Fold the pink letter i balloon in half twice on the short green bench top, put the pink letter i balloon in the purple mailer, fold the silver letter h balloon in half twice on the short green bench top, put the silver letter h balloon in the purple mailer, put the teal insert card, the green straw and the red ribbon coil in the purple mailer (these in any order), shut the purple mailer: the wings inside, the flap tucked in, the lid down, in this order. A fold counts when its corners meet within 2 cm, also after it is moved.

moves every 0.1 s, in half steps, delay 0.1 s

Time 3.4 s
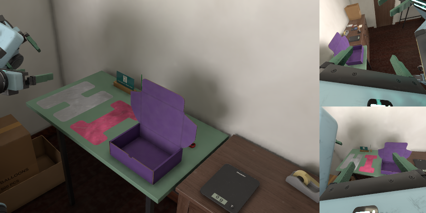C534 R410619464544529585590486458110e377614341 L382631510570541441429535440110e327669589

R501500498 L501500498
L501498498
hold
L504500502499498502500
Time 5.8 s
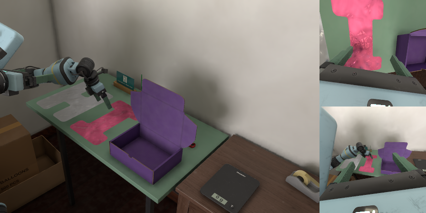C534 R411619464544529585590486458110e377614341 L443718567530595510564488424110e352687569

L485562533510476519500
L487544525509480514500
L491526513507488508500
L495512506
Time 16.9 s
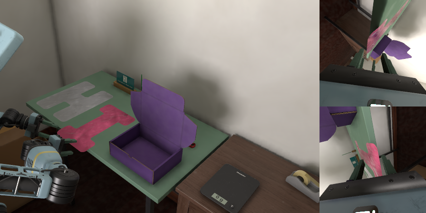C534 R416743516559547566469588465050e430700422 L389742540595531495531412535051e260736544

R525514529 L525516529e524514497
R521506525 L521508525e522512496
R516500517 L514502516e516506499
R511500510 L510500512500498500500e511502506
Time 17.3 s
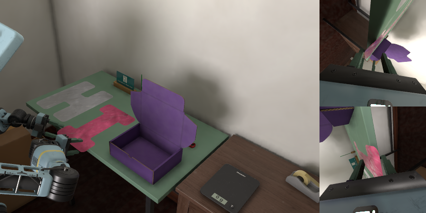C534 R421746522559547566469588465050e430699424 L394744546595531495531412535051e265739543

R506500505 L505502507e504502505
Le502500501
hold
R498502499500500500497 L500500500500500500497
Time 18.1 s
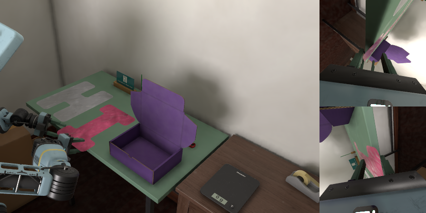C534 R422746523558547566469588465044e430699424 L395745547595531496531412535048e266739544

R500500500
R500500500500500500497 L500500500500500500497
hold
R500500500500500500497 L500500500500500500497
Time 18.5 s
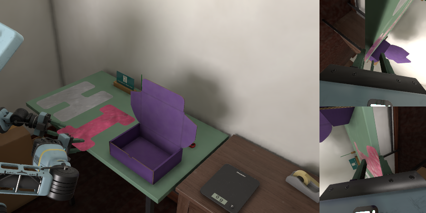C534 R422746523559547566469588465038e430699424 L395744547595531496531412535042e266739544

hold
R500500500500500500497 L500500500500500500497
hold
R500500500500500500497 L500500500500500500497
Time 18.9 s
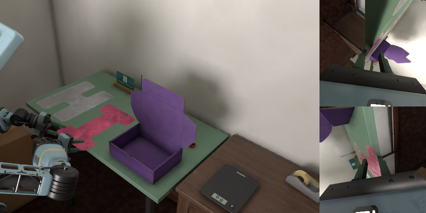C534 R422746523559547566469588465032e430699424 L395744547595531496531412535036e266739544

hold
R500500500500500500497 L500500500500500500497
hold
R500500500500500500497 L500500500500500500497
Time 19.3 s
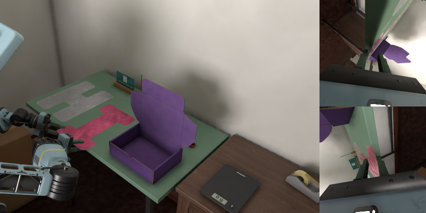C534 R422746523559547566469588465026e430699424 L395744547595531496531412535030e266739544

hold
R500500500500500500497 L500500500500500500497
hold
R500500500500500500497 L500500500500500500497
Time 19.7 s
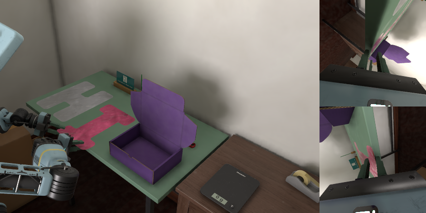C534 R422746523559547566469588465020e430699424 L395744547595531496531412535024e266739544

hold
R500500500500500500497 L500500500500500500497
hold
R500500500500500500497 L500500500500500500497
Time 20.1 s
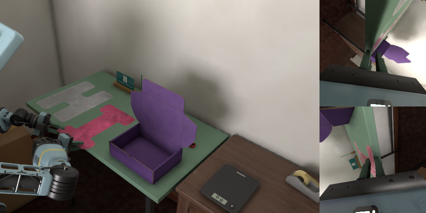C534 R422746523559547566469588465014e430699424 L395744547595531496531412535018e266739544

hold
R500500500500500500497 L500500500500500500497
hold
R500500500500500500497 L500500500500500500497
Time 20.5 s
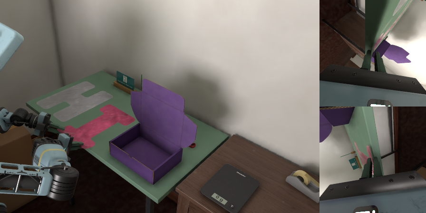C534 R422746523559547566469588465006e430699424 L395745547595531496531412535012e266739544

hold
L500500500500500500497
hold
hold
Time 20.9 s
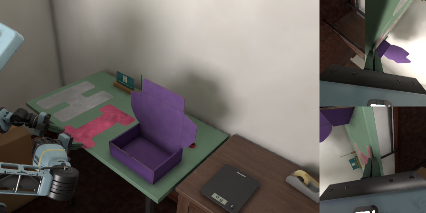C534 R422746523559547566469588465002e430699424 L395745547595531496531412535002e266739544

hold
R500484500496500503500 L498484499496500503500
R498464499492500507500 L498464499491500509500
R499440497485500512500 L498440499485500512500
R499424497480500517500e521430511 L499422497480500517500e541498537
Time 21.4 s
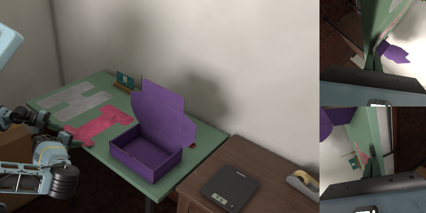C534 R422741523556552564466585461002e432693425 L395739546593535494534415539002e269739546

R499412497478502520500 L499412497476500519500e555492554
R497410496476502519500 L496410498476500519500e564486558
R494410495477500518500 L496410495479500518500e571480558
R491408491479500518500 L493408492479500518500e578474559
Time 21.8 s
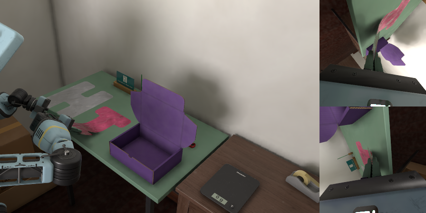C534 R421721522548569554454572448002e435676427 L394720546588546487545428553002e283736558

R489408487483502516500 L489408487483502516500e579466557
R484406483484502514500 L486404484486502513500e580460555
R482408482485500512500 L484404483485500512500e583452552
R484406483485500512500 L485406481485500512500
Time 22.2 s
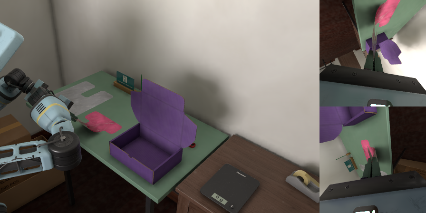C534 R417698518538582543446558439002e435662429 L391696542581554480554442562002e300727570

R485406481485502512500 L485404481485500512500
R483406480486502513500 L485404481485500512500
R482406482486500513500 L485404481485500512500e573410542
R484410483486500510500 L485408481487500511500
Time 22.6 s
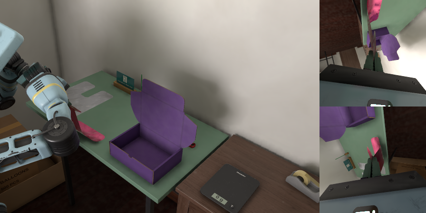C534 R414679515531588535441547434002e432650431 L388678539577559474558453567002e319711579

R486432484488500510500e485448503 L486430484488500510500
R489460487490500511500e486452497 L490456488489502508500e579484474
R497492494493502505500e493476496 L497492494493502505500e562520458
R504524500e503504499 L503524499496500503500e499528484
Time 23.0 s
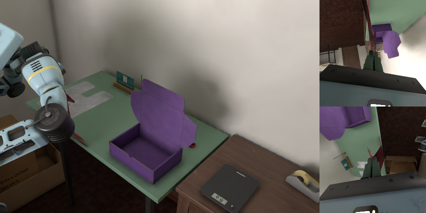C534 R411666512524593528438537430002e430641431 L385665535572562469562463570002e332704577

R514536516501500498500e505518503 L514536516501500498500e447520515
R527526534507500495500 L527528534507500495500e433504528
R540514548509500491500 L539514547509500491500e450498523
R548504554512500490500 L548504554510500489500
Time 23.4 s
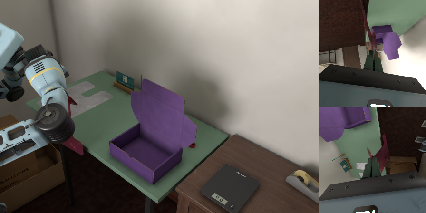C534 R417673518528591530439541432002e430644433 L390671542574561471560459568002e321706581

R552500556512500490500 L551500558513500489500
R552496556513498489500 L550498560513500489500
R551496558513498489500 L548498559513498489500
R549498557513500489500 L548498559512498490500
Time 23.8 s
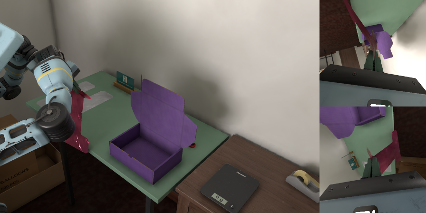C534 R427672529533587538443550435002e429646438 L400671553578558475558450565002e320706582

R551498558513502489500 L549498557512500490500
R552498556513500489500 L549500557513500489500
R549506553510500489500 L546506554510498489500
R543518547509500491500 L542518549509498491500
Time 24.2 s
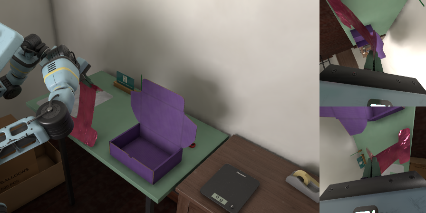C534 R439673543540580545447561440002e426649444 L412672567583553481553439559002e321706581

R529540531505500496500 L526540532505500496500
R511562513499500502500 L510562512499500502500
R502574501495500504500 L501574503495498504500
R501576498495500504500 L497576501495498504500
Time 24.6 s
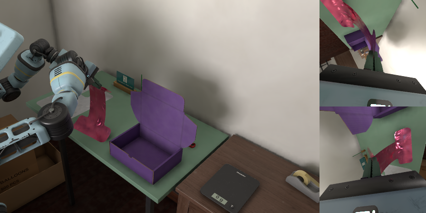C534 R443683547540579546448561441002e426656447 L416682571583553481552438559002e317712579

R501576498495500504500 L498576499495500506500
R500574500495500504500 L497574501495500506500
R500560500496500503500 L497562501495500504500
R501544498496502503500 L497544501
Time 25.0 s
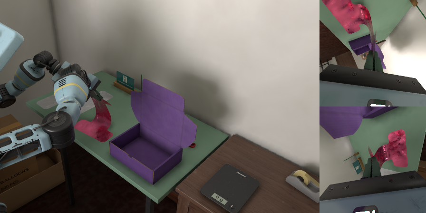C534 R443699547537582543446557439002e426664447 L416698571581555479554443561002e312719576

R501522498497502501500 L500522500499500502500
R501508498 L500508500
hold
hold
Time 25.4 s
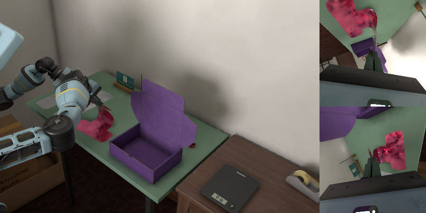C534 R443704547537583542445556438002e426665447 L416702571581555478555444562002e311720575

hold
hold
R505510503505496496500e505500496 L500510500504496497500
R509522505508494493500 L502522501508492493500
R513538505515490488500 L504536497515490488500
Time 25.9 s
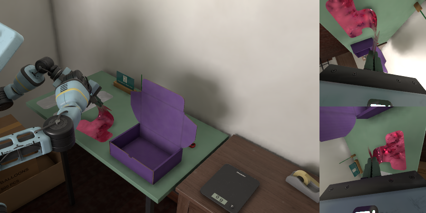C534 R443705547538581544447558438002e427666446 L416704571582554481553442562002e309722574

R517548507522486484500 L503548495522488484500
R512558502524486481500 L501556489525486482500
R506556497524488481500 L498556487526488480500
R497556489525492482500 L490554484528494481500
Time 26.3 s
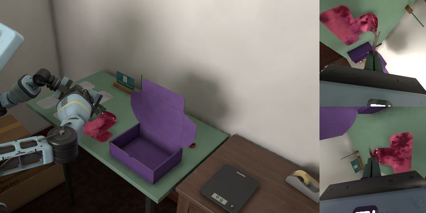C534 R446717548543566561462575446002e431677438 L417716569590544499537425554002e300732565

R489554483527498483500 L488552480527498483500
R484552478524500483500 L486550479524498485500
R483552480520500488500 L484550478518500487500
R483552480511498492500 L484552478510500494500
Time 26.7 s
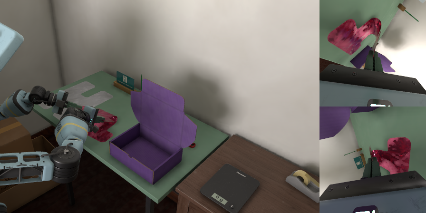C534 R444727544549550571472586458002e431692430 L414726565594533506528413541002e290738555

R485550481503500499500e495530484 L486552479
R490542484489500508500 L490542484489500508500
R495532488477500513500 L492532489476500515500
R495522493477500513500 L495522493476500515500e506496510
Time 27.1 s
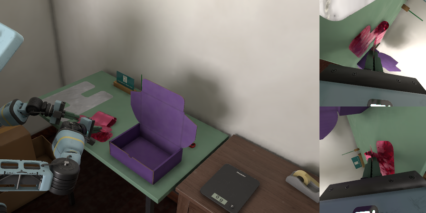C534 R441738540547555569469583454002e431693429 L411736561593537504531417546002e287740551

R496516495485500512500 L496516495486500510500e503496511
R499508497492500507500 L497506496493500505500e502496505
R501502498
L500500500
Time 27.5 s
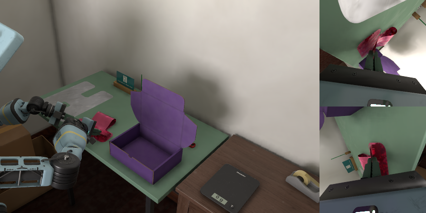C534 R441740540544563564465578448002e431691430 L411738560591542501535422552002e287740552

hold
hold
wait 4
L503496504500500500508
L503492506500500500518
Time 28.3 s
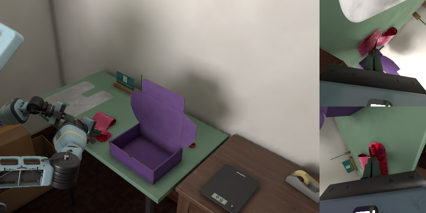C534 R441740540544563564465578448002e431691430 L411738560591542501535422552002e287740553

L503490506
L502490505500500500504
L490488502501504498500
L474484498505510496507
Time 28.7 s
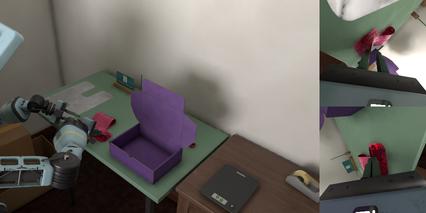C534 R441740540544563564464578448002e431691430 L411736561591541501535422552022e287739554

L458474498511516492500
L452456497515520488508
R498504499 L465434493516526486500e452442561
R498508499 L489420490516528486514e481436571
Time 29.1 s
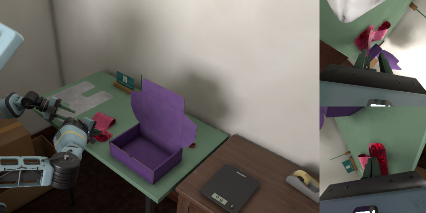C534 R440740540544563564465578448002e431691430 L402727560593534490535414538037e276730564

R500514500497500501500 L522430493517528484500
R500520500496500503500 L547452493517528484517
R500522500496500503500 L570472491517528484500
R499520497 L585490488517528484521
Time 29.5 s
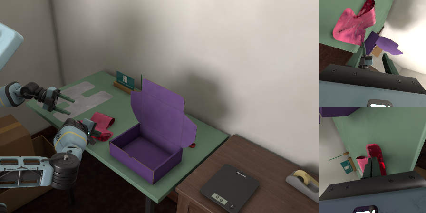C534 R440743539543564563464576447002e430693431 L408715559594526477531407521068e284721575

R501514498 L594498488517528484500
R500510500499500502500 L593500490516528486522
R498506499 L591502489516528486500
L585506488517526484510
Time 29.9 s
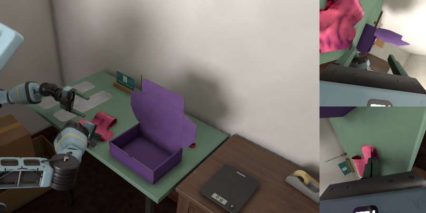C534 R440746539543565562463576446002e430694431 L431715556589519458522402501104e307722574

L570522491515520488500
L548542498510512494500
L525556504
L512560511
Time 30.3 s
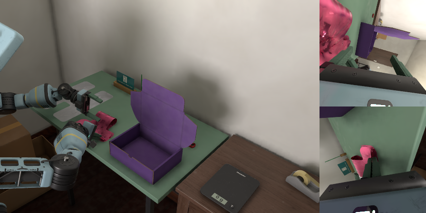C534 R440746539543565563463576446002e430694431 L442720555585517450515402491110e320724568

L513546523500500500500
L523526534
L528512542
L530506543
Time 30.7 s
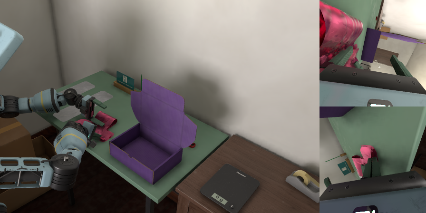C534 R440746539543565563463576446002e430694431 L447729562585517449515401491110e327723565

L529500544
L530500543
L527504539
L523506534
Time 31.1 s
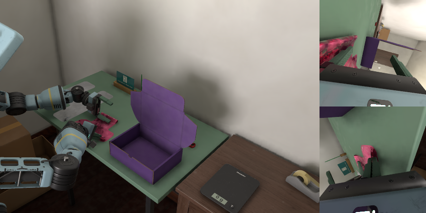C534 R440746539543565563463576446002e430694431 L453729571585517449515401491110e337716565

L514508521
L506510514
hold
L501506503
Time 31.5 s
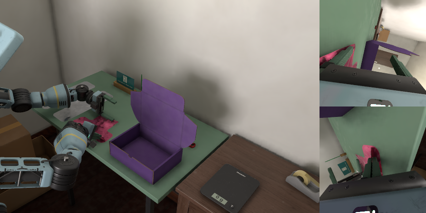C534 R440746539543565563463576446002e430694431 L455730573585517449514401492109e341713564

hold
hold
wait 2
R500498500
R502494501498500499507
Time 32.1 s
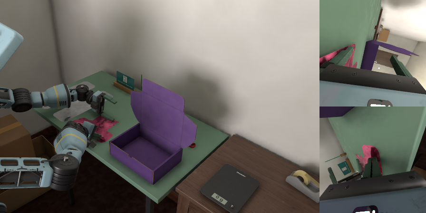C534 R440746539543565562463576446003e430694431 L455730573585517449515401492109e341713564

R503492504
R503492504500500500509
R504492505
R503494504
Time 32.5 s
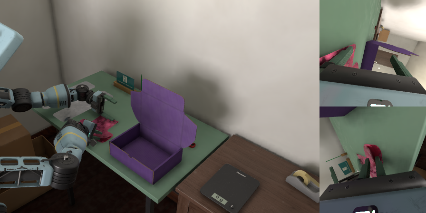C534 R441745540543565562463576446016e430693431 L455730574585517449514401492109e341713564

R496492498
R487494486503502499509
R478494473505504496500
R468490461507504495509
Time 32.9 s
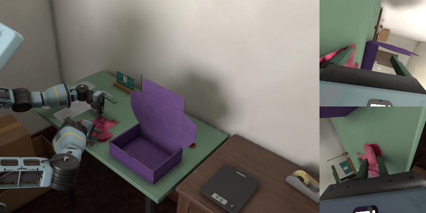C534 R438743537545564563464577448025e431693429 L456730574585517449514401492109e341713564

R460480452507506495500e510508464
R454470446510508494511e510504464 L498504499
R448462444511508492500 L498490499
R446458440512508490510 L495476502500504500500
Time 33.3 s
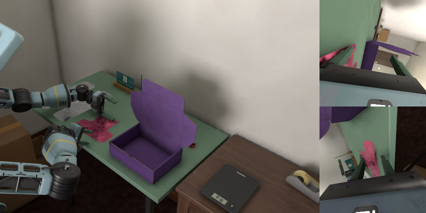C534 R426735524552555565466583456052e432695421 L455729574584517449515401491110e341713565

R446456438512508490500 L475468514500508500500
R451460443511506492504 L458470525500508500500
R461468457507506495500e501502489 L457480527500506500500
R475480471505504496500 L469488520500506500500
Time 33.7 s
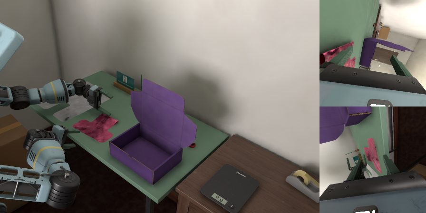C534 R417727513558548566468588464060e432697416 L447723578582517445514401491110e336712569

R487490486 L484494510
R496498495
R500500500500502500500
hold
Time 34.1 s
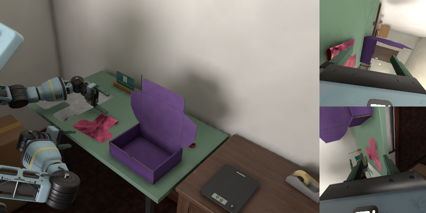C534 R416726511559547566469588465060e432698416 L446723579581517444514401490110e335712570

hold
R500504500501500498500 L505516496500498500500
R500510500505500496500 L508530493500496500500
R502516501507500495500 L505532494500496500500
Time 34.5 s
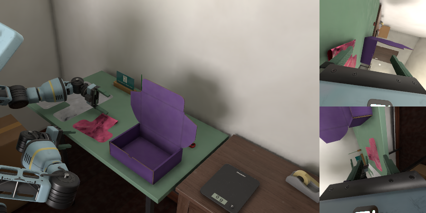C534 R416728511560544567471590467060e432699416 L447727578582517445514401491110e335713569

R502518501509500491500 L504526497
R502524501513498489500 L501520498
R499528502514498490500 L498512499
R500530500515500488500 L492506494
